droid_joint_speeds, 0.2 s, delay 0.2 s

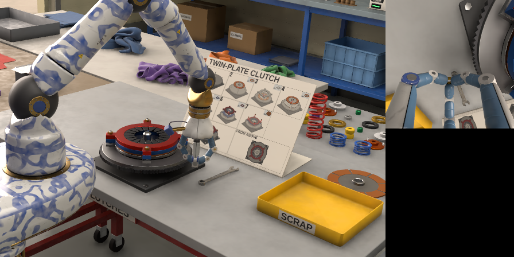R joints 22 39 5 106 -4 36 -52, 494 -137 78, 0 1 -100, 79 62 0, 8, tips 0 -13 131, 8 6 132, -11 6 132. Torso joints 593. Base. Camera -721 -1141 822, 71 60 -37, 66 -75 6

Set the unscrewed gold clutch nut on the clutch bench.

[-0.07, 0.23, -0.31, 0.04, 0.49, -0.24, 0.98, 1.00, 0.000, 0.000, 0.000, 0.000, -0.005, 0.000, 0.005, 0.000, -0.003, 0.000, 0.000, 0.000, 0.00]
